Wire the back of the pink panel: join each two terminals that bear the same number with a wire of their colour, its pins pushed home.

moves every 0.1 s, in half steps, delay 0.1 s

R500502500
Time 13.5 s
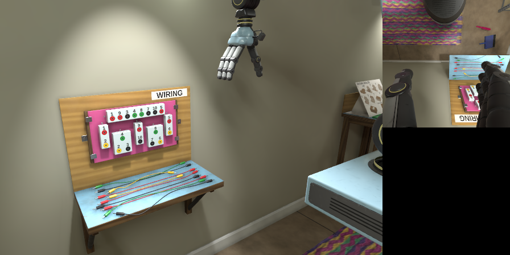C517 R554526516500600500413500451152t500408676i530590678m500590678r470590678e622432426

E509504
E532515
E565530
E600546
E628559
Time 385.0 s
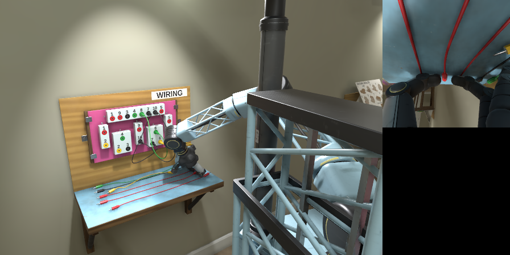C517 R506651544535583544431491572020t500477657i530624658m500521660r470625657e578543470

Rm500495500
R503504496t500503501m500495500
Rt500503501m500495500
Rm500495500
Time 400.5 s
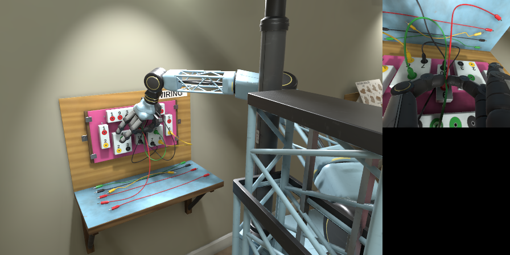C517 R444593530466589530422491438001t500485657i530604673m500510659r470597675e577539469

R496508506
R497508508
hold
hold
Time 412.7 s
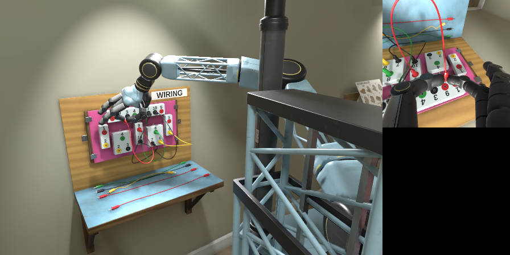C517 R431573511449581530419466452004t500484659i530594677m500512661r470594677e581529464

R492494524495496498500
R489494531494494496500e446530510
R490494528494494496500
R490498521496496497500
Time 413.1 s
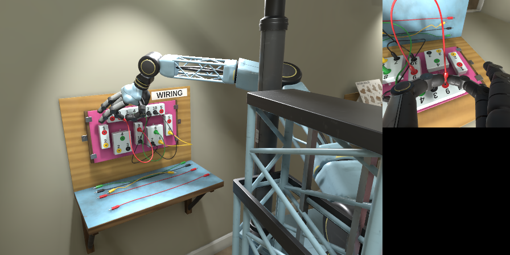C517 R429572514449582526420466451004t500484659i530594677m500512661r470594677e577532465

R492502515
hold
R501504502
hold
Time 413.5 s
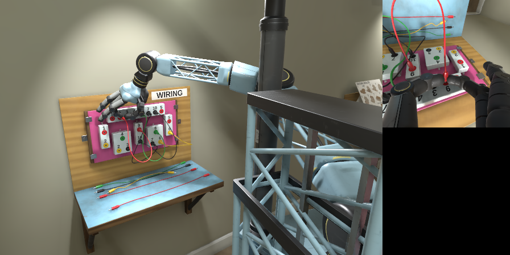C517 R427572518450583523420466450004t500484659i530594677m500512661r470594677e572535466

hold
R501502502
R498504505
R496504506
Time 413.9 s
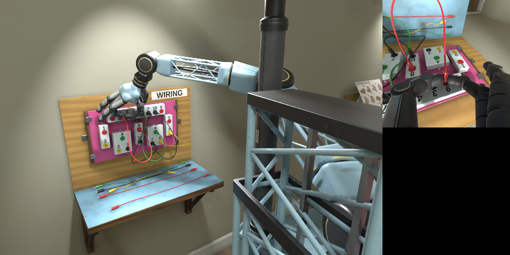C517 R427572518450583524420466450004t500484659i530594677m500512661r470594677e572535466

R496504506
R498504505
R498504505
hold
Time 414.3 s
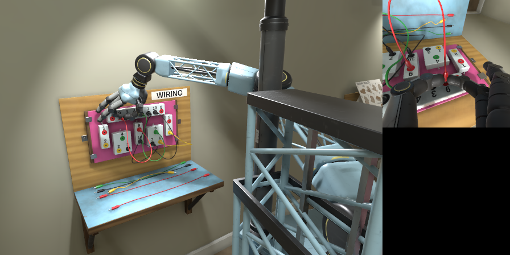C517 R426573519450583524420466450004t500484659i530594677m500512661r470594677e571536466

Ri500501500m500486492r500501500
Rt500511493m500483490
Rt500512492m500481488
Rt500514491m500479486
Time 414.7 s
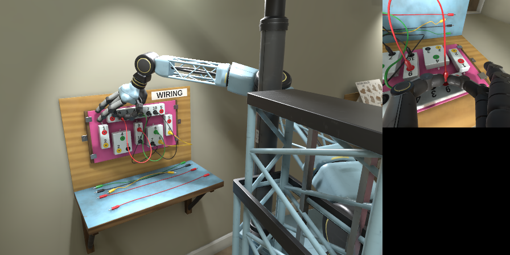C517 R425573519450583524420466450004t500484658i530595677m500512661r470595676e570536466

Rt500516489m500476483
R502502504t500517489m500474482
R500502504
R500502504
R500500504
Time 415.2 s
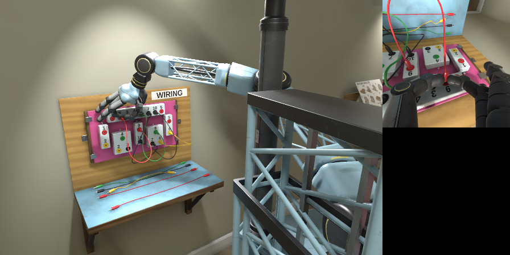C517 R425573520450583524420466450004t500484659i530595677m500512661r470595677e570536466

R500500504
R501502506
R501502506
R499500507
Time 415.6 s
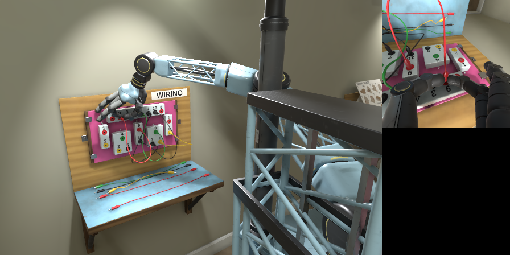C517 R425573520450583524420466450004t500484659i530595677m500512661r470595677e569536466

hold
R499502507
R499502507
hold
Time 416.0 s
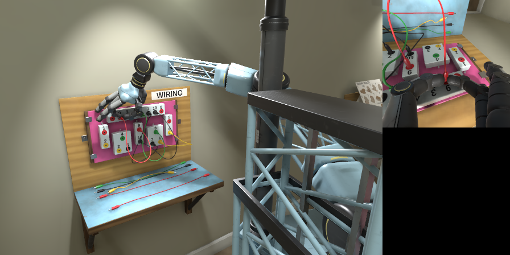C517 R425572521450583523420466450004t500484659i530595677m500512661r470595677e569537466

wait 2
Rt500513492m500480488
Rt500504497m500493496
Rt500499500m500500501
Rm500501500
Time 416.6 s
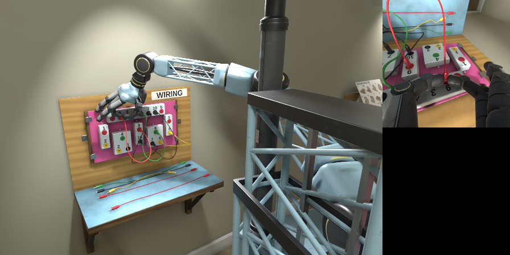C517 R424572521450583524420466450004t500484659i530595677m500512661r470595677e568537466

Rt500498500m500501500
Rm500502499
Rt500496500m500504500
Rt500495500i500510495m500507500r500507497
Rt500497500i500517491m500505500r500514492
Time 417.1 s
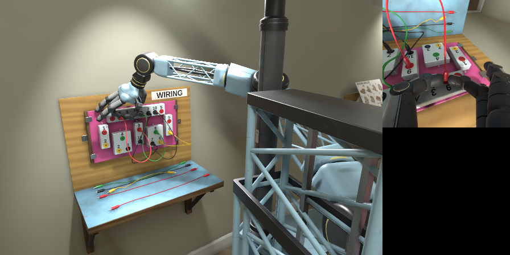C517 R424573521450583524420466450008t500482658i530595677m500514661r470595676e568537466

Ri500517490r500527482
Ri500514490m500500499
Ri500511492
Ri500511491
